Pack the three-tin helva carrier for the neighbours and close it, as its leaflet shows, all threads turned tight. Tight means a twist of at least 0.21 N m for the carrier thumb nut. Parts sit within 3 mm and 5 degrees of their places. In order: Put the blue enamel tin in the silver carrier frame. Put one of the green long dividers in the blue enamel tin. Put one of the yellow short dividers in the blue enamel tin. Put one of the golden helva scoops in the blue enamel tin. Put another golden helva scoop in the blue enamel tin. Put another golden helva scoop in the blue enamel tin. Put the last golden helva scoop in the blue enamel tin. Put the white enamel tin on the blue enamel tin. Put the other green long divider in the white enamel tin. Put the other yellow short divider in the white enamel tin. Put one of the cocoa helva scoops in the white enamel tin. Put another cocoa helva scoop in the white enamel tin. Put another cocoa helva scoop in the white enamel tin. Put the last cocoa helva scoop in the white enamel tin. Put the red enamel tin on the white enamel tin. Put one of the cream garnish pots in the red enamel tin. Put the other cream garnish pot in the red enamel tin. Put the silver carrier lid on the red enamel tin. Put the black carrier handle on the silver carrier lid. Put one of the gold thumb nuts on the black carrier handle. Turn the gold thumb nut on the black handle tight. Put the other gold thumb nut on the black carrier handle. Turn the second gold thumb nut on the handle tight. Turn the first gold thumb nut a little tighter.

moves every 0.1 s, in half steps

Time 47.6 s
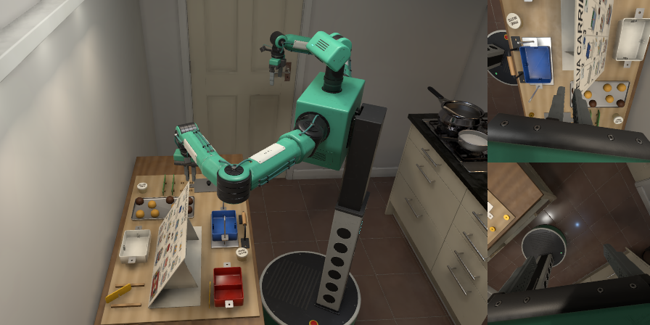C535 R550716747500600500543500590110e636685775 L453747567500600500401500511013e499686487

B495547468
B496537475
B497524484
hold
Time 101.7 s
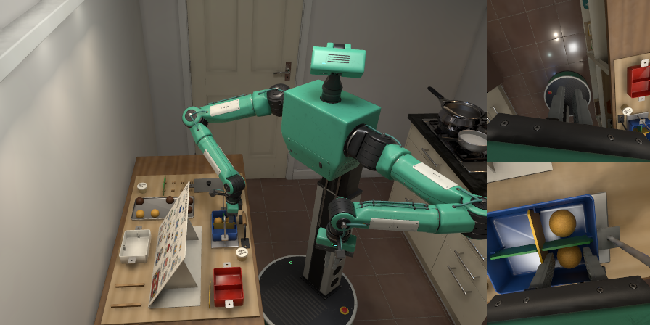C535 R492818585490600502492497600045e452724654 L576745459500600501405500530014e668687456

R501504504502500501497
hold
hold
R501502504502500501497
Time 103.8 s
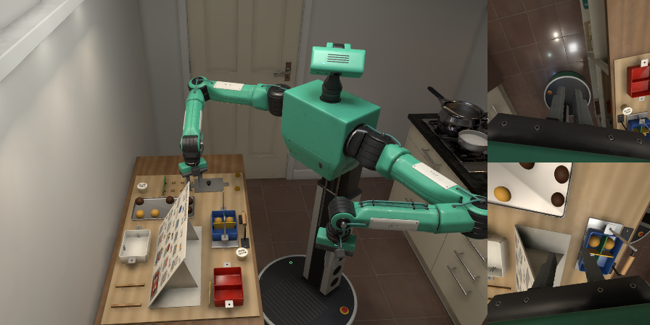C535 R451775592504600494592499539040e456702686 L575745459500600501405500530014e668687456

R367514522496538501500
R371530522497520501500
R378544522
R386562520
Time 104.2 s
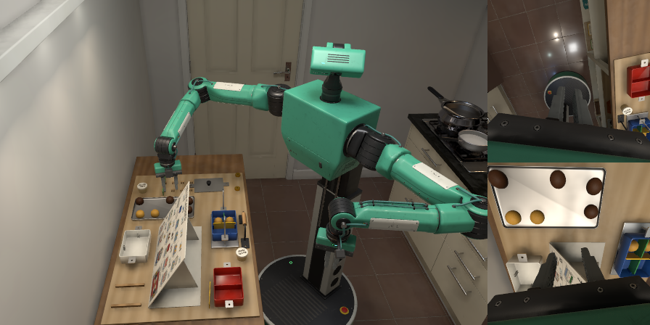C535 R423783596503600492596499526040e456703685 L575745459500600501405500530014e668687456

R397574520
R417576515
R435572513
R460560508
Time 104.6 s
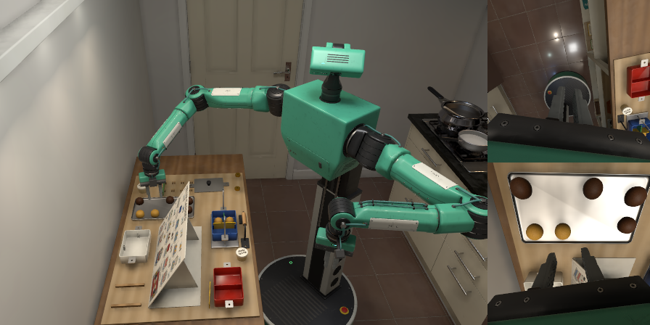C535 R406798599503600492596500527040e453709678 L575745459500600501405500530014e668687456

R480546504
R494524500
R500508500
hold
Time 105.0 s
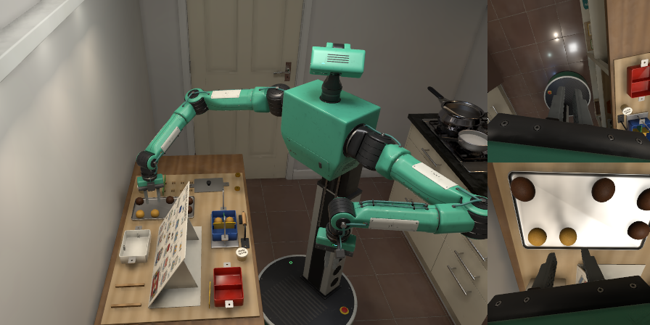C535 R404803600502600492596500527040e453712675 L575745459500600501405500530014e668687456

hold
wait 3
R503498499
hold
hold
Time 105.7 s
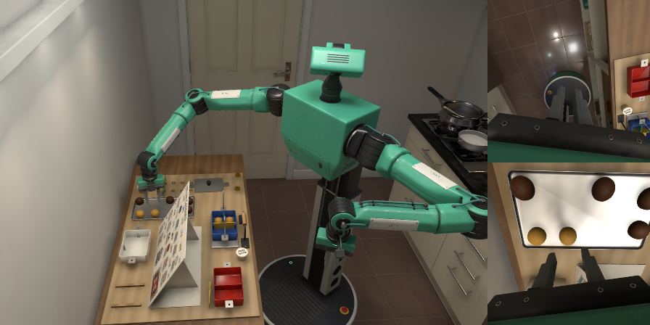C535 R405803599502600492596500527040e453712674 L575745459500600501405500530014e668687456

hold
R501520503500500500507
R501544504
R501564504e498524474
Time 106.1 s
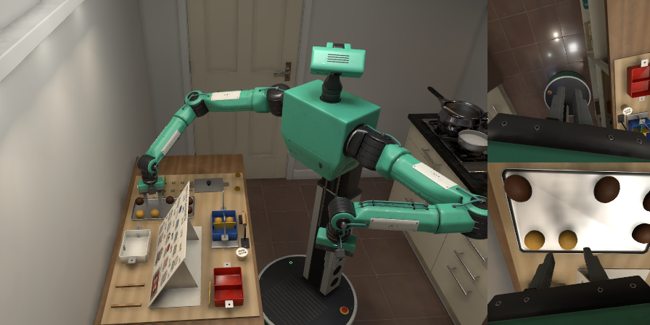C535 R404809599502600492596500527047e453714673 L576745459500600501405500530014e668687456

R499568504
R501558503
R503542503
R504520501
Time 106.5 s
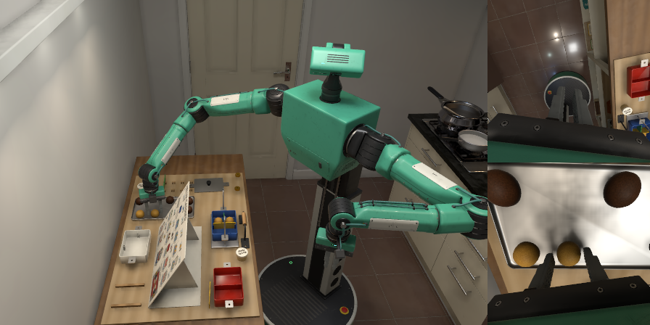C535 R404821600502600492596500527047e453719669 L575745459500600501405500530014e668687456

hold
hold
hold
R499498502
hold
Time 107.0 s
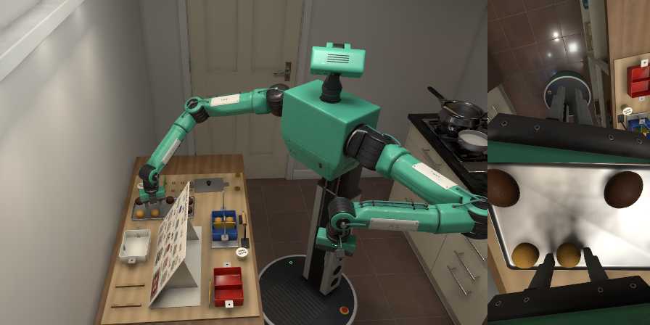C535 R404821600502600492596500527047e453720668 L575745459500600501405500530014e668687456

R502498501500500500497
R502498501500500500496
hold
R501498503500500500497
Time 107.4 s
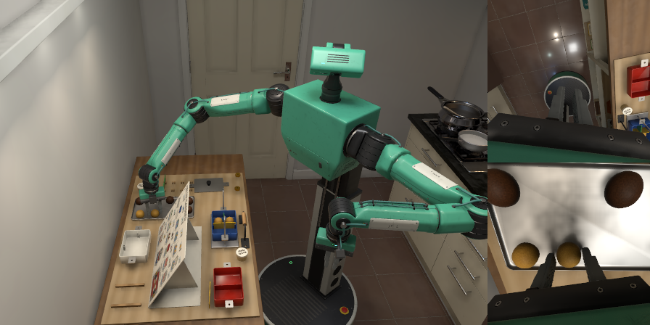C535 R404821600502600492596500527040e453720668 L575745459500600501405500530014e668687456

hold
R502498501500500500497
R502498501
R502498501500500500497
hold
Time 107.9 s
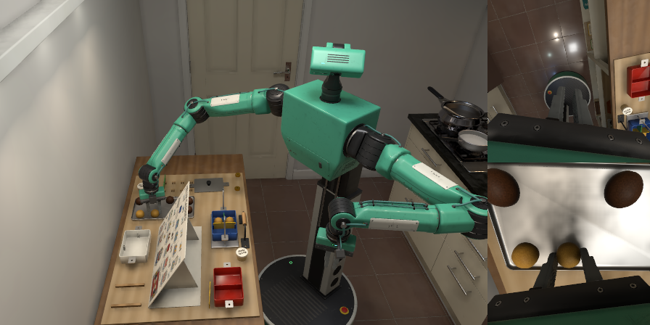C535 R404821600502600492596500527037e453720668 L575745459500600501405500530014e668687456

hold
R501498503500500500496
R501498503500500500509
hold
R502498501
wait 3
R502472501
R508444502
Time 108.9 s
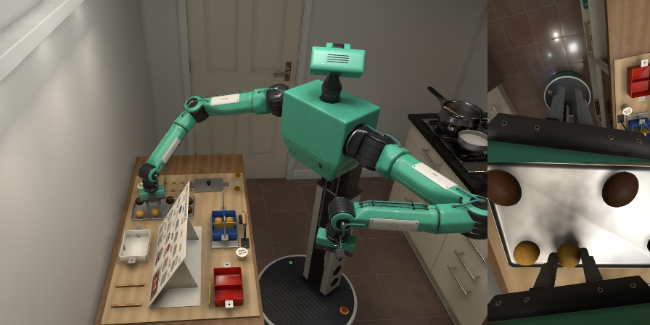C535 R404818600502600492596500527037e453719669 L575745459500600501405500530014e668687456

R532424512498494499500
R564422523500486500500
R595432532500474500500
R616446539500460500500
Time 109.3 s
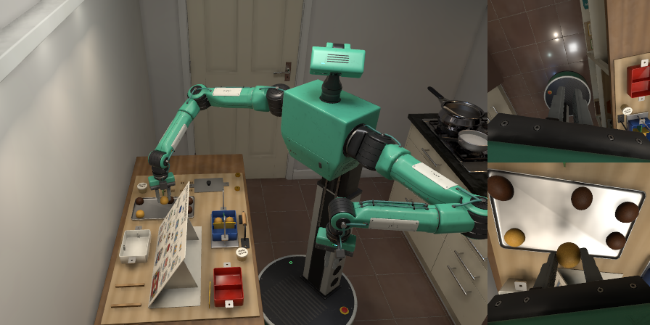C535 R419803605502600492591501540037e455710682 L576745459500600501405500530014e668687456

R627456543498450499500
R630462540498442499500
R632466526501438498500e525474548
R635468505501434498500
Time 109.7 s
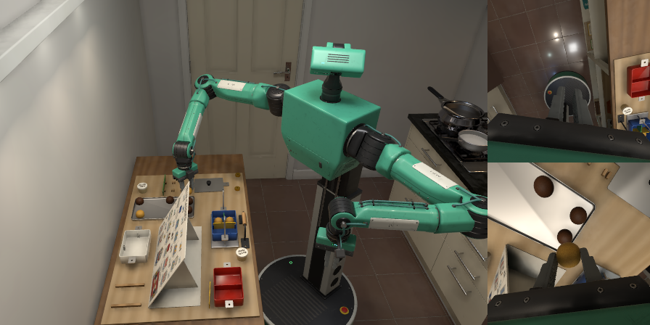C535 R446795611505600493567502575037e463704698 L576745459500600501405500530014e668687456

R624472468498432499500
R610482432498432499500
R591490401498436499500
R573496385500440500500e444526379
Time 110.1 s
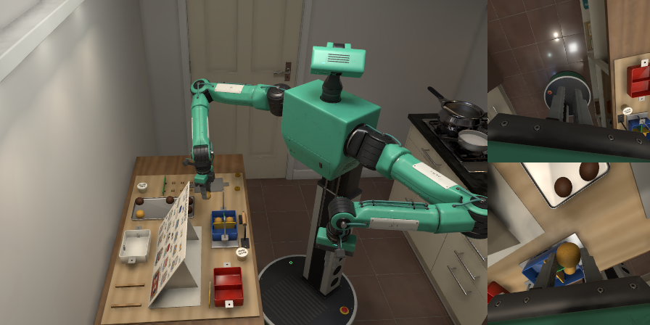C535 R468792596508600495524503597037e458706689 L575745459500600501405500530014e668687456

R562500379500446500500e448526366
R557504382498454499500e460524363
R552514397498466499500
R541524419498478499500
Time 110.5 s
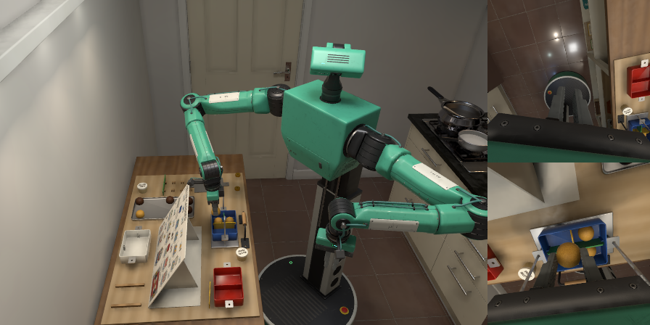C535 R479794572509600498494503600037e449712661 L575745459500600501405500530014e668687456

R526534452
R512536481
R503524497
hold
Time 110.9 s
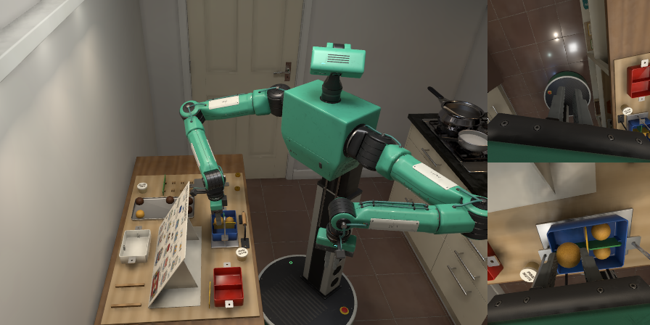C535 R481800567509600497492503600037e449717653 L576745459500600501405500530014e668687456

hold
hold
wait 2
R499500504
R498500506
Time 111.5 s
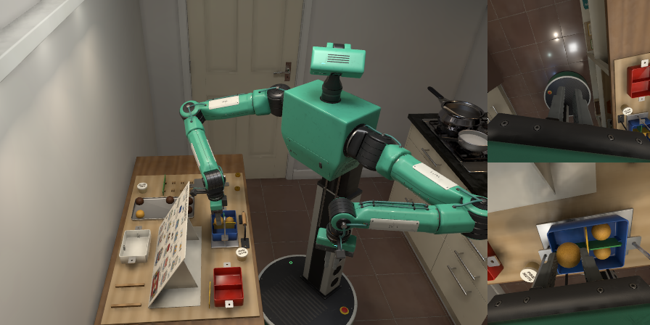C535 R481800567509600497492503600037e449717653 L576745459500600501405500530014e668687456

hold
hold
hold
R501520503
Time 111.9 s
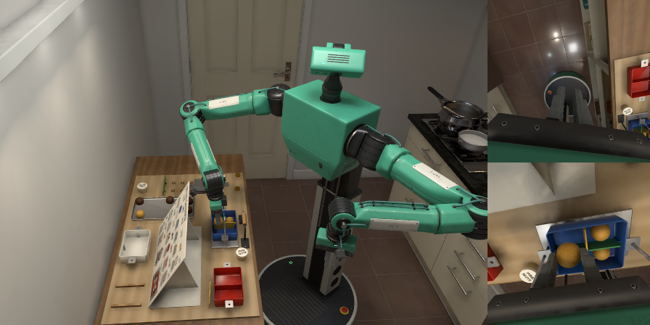C535 R481800567509600497492503600037e449717653 L576745459500600501405500530014e668687456

R499542502
R500556500
R500558500
R500552500
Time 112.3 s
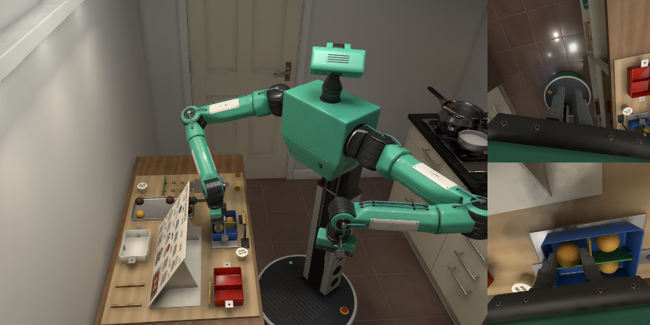C535 R481813567509600498492503600037e451722651 L576745459500600501405500530014e668687456

R502540501
R502528501
R501520503
R499510502
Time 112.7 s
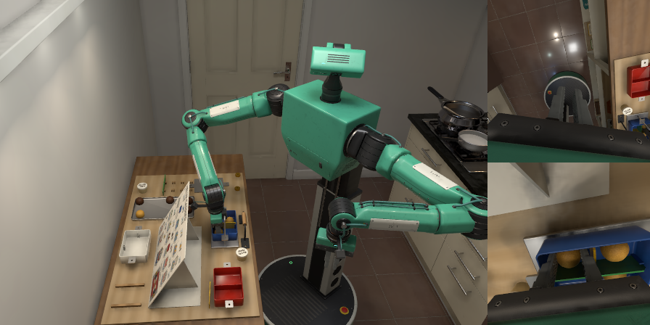C535 R481818566509600497492503600037e452726650 L576745459500600501405500530014e668687456

hold
hold
hold
R499500502500500500510
R499500502500500500503
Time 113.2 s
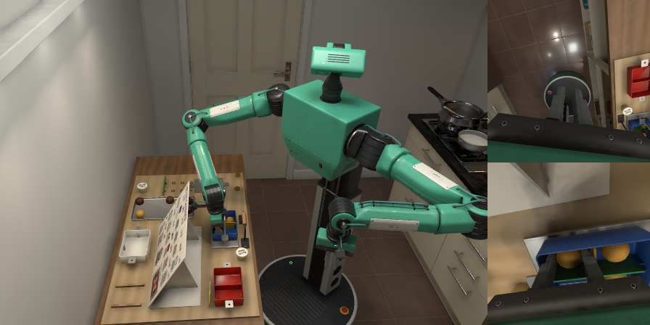C535 R481818566509600498492503600044e452726649 L576745459500600501405500530014e668687456

hold
hold
hold
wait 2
R501474503
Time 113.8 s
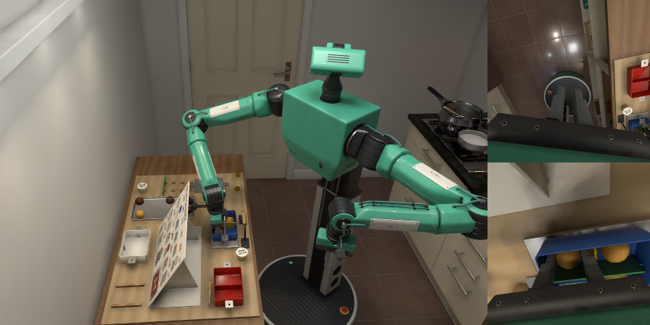C535 R481819566509600498492503600040e452726649 L576745459500600501405500530014e668687456

R499446504
R491420516e488454524
R480414536e488442544
R458432566499500502500e498450577
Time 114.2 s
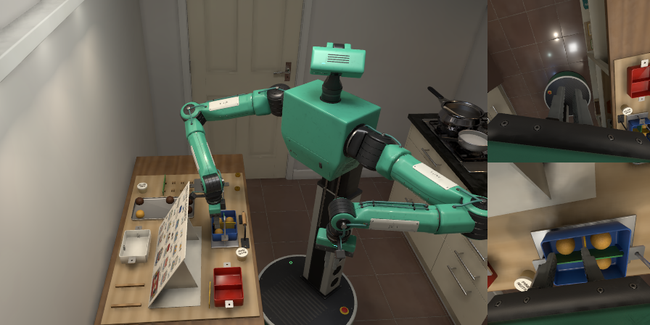C535 R479804569509600497492503600040e450717655 L576745459500600501405500530014e668687456

R437462597501500504500e511460604
R426482613501502504500e521464612
R423490616501502504500e529466612
R420494613502502507500e534468603
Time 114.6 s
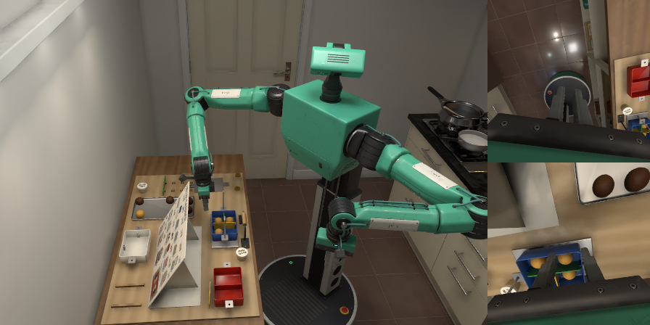C535 R464798591506600497493503600040e454709679 L576745459500600501405500530014e668687456

R416494605502504507500e536472589
R404494589502504507500e530478564
R390496568501502509500e519482540
R377498536501502509500
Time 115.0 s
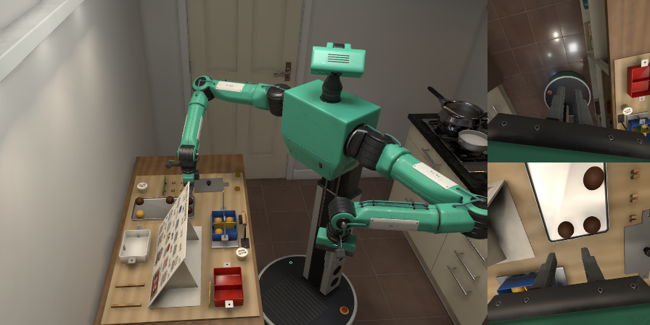C535 R443798610500600498495502600040e460704694 L576745459500600501405500530014e668687456

R368496506501502509500
R368498479502504507500
R371498463502504507500
R374498455501502509500
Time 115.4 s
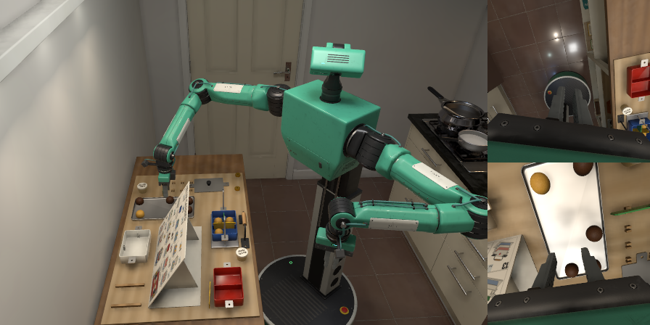C535 R415797608496600499497501600040e456705685 L575745459500600501405500530014e668687456

R379500457501502509500e465514407
R393506459
R412512466501500504500
R440522477
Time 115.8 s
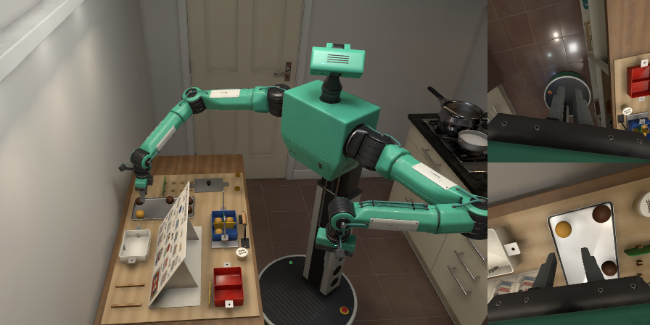C535 R392799600492600500498500600040e450709668 L575745459500600501405500530014e668687456

R463524484
R483518493
hold
hold
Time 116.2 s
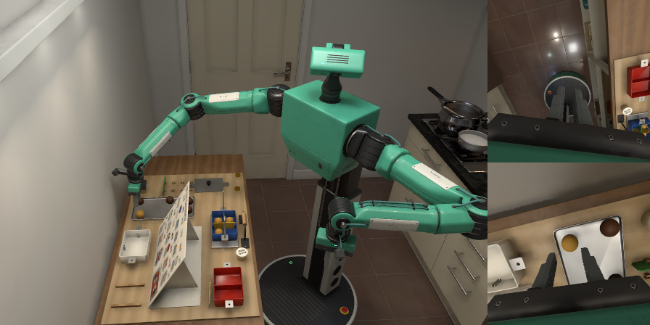C535 R386803598492600500498500600040e449712662 L575745459500600501405500530014e668688456

hold
hold
hold
R503498499
hold
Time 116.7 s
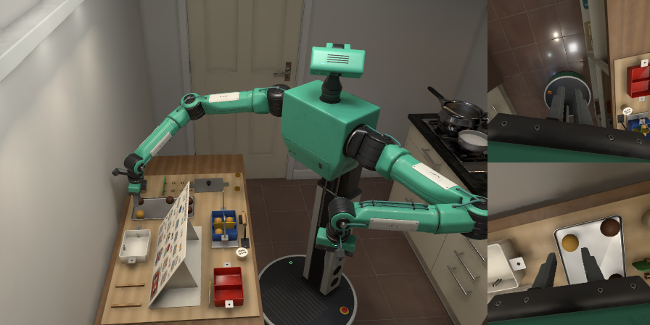C535 R387803597491600500498500600040e449712661 L575745459500600501405500530014e668688456

hold
hold
R503520503499500502507
R503544503
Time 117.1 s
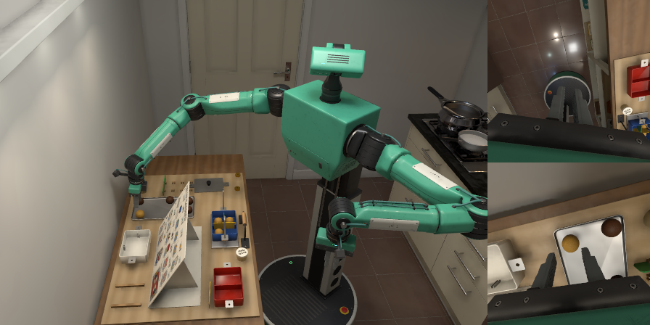C535 R387806597491600500498500600047e449712661 L576745459500600501405500530014e668687456

R505564504
R503568505
R503560505
R501542503
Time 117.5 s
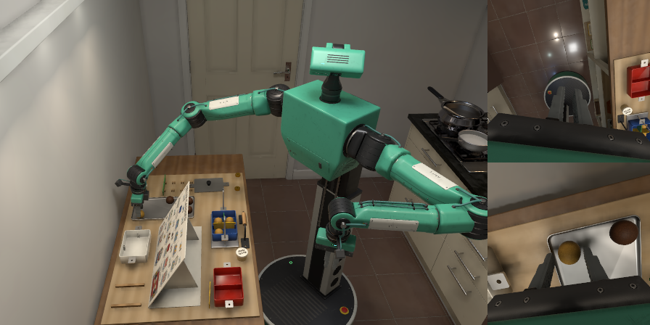C535 R387819598491600500498500600047e450720657 L575745459500600501405500530014e668688456

R502520501
hold
hold
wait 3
R501496504
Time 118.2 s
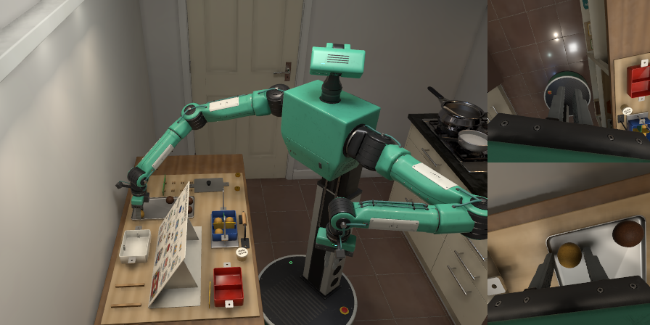C535 R387821598491600500498500600047e451721656 L575745459500600501405500530014e668688456

hold
hold
hold
R502498501500500500497
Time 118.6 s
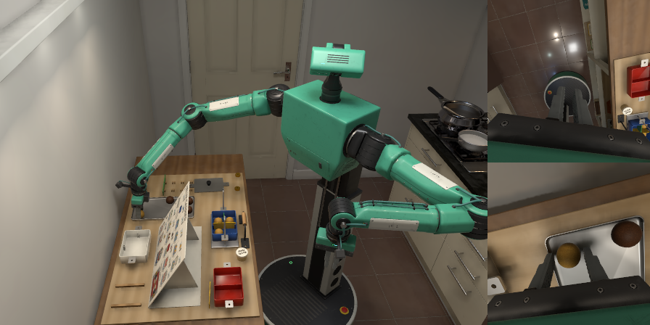C535 R387821598491600500498500600047e451721656 L575745459500600501405500530014e668688456

R502498501500500500496
hold
R502498501500500500497
hold
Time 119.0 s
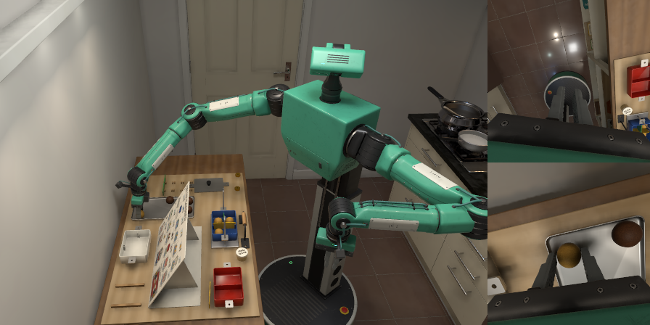C535 R387821598491600500498500600040e451721656 L575745459500600501405500530014e668688456

R501498503500500500497
R501498503
R501498503500500500497
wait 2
R502498501500500500496
R502498501500500500509
hold
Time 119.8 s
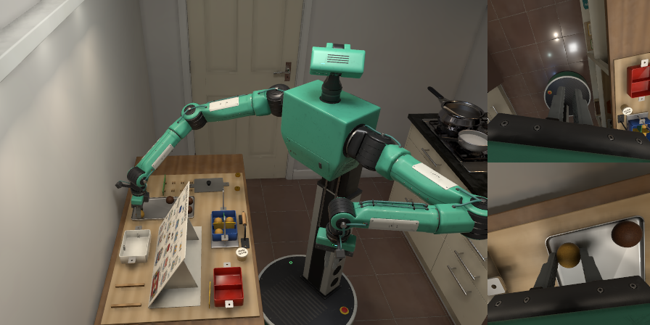C535 R387821598491600500498500600037e451721656 L575745459500600501405500530014e668688456

hold
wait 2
R502474501
R506446502
R524422504
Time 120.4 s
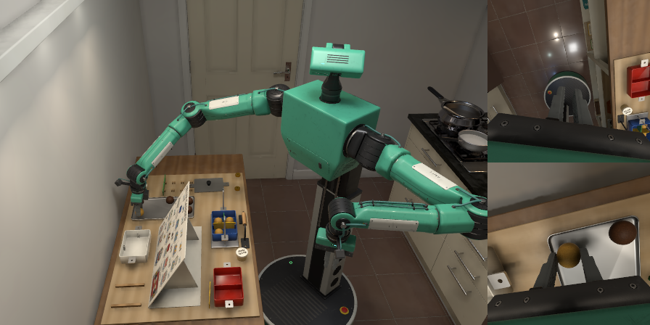C535 R387816598491600500498500600037e450718658 L575745459500600501405500530014e668687456

R549410503
R577408504498500499500
R597414504e511448571
R610422504
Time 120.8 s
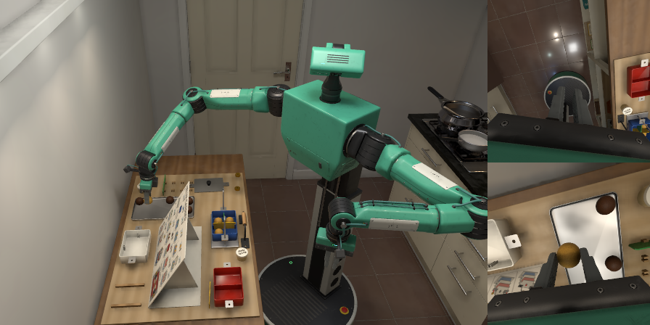C535 R401797598490600499498501600037e451707673 L576745459500600501405500530014e668687456

R615426503499498497500
R615428503
R615430503499498497500
R619436496498498499500
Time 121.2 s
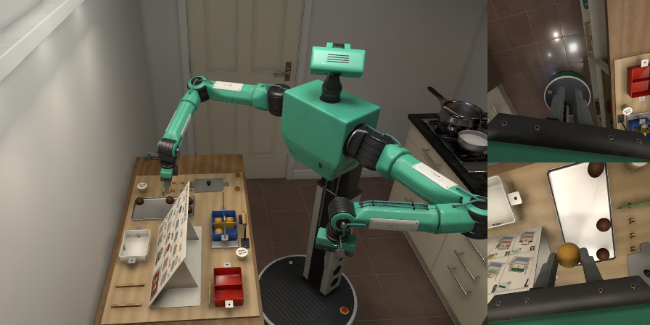C535 R425782599491600498497502600037e456700686 L575745459500600501405500530014e668687456

R624448487500496500500
R626468473e494490492
R626488461499498497500
R620512448499498497500
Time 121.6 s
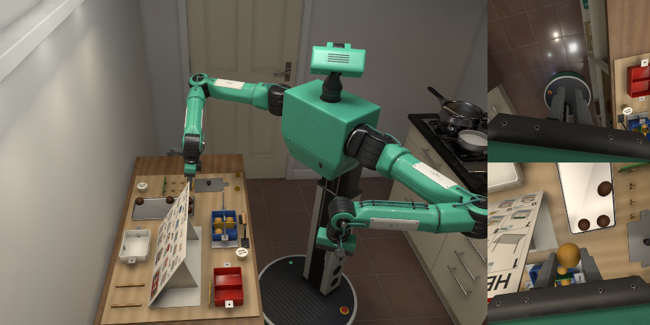C535 R451775594490599497495502600037e456699686 L576745459500600501405500530014e668687456

R614530438
R609542434498498499500
R605546433498496499500e472536397
R602548436
